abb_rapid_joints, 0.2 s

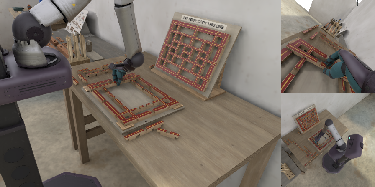R joints 3 60 -1 106 -103 -52 20, 435 128 857, -2 21 -98, 5 98 21, 9, tips 16 33 125, 24 57 126, 7 58 125, -10 43 56, -22 42 51. Torso joints 783. Base. Camera -53 -769 1377, 50 70 -50, 82 -57 3
MoveAbsJ [3.0,59.5,-1.2,106.5,-103.3,-52.1,19.7], vmax, fine, tool0;
g_MoveTo 8.9;
Set_thumb [15.5,33.4,125.5];
Set_index [24.0,56.7,126.3];
Set_middle [6.8,57.9,125.5];
Set_ring [-10.0,42.5,55.9];
Set_little [-22.0,42.2,50.7];
Set_torso [782.8];
Set_base [0.0,0.0,0.0];

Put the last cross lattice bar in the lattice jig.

MoveAbsJ [2.7,59.4,-1.7,106.5,-103.6,-51.6,20.1], vmax, fine, tool0;
g_MoveTo 0.0;
Set_thumb [17.8,51.2,119.7];
Set_index [22.2,47.9,123.0];
Set_middle [6.1,51.2,122.6];
Set_ring [-10.5,42.0,56.5];
Set_little [-21.6,42.2,50.6];
